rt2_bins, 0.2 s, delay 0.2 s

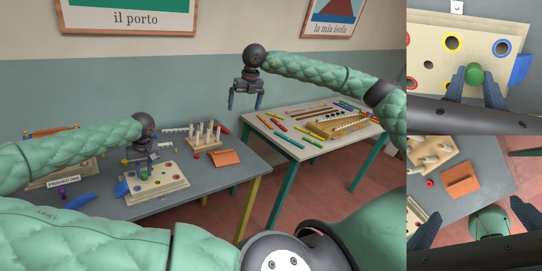R 739 23 267, 0 0 -100, 0 -100 0, 110. L 606 437 60, 0 0 -100, -17 98 0, 28. Camera -58 411 651, 82 -23 -53, -21 -97 9

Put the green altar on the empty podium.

0 128 128 128 128 128 128 0 128 128 130 128 128 128 153
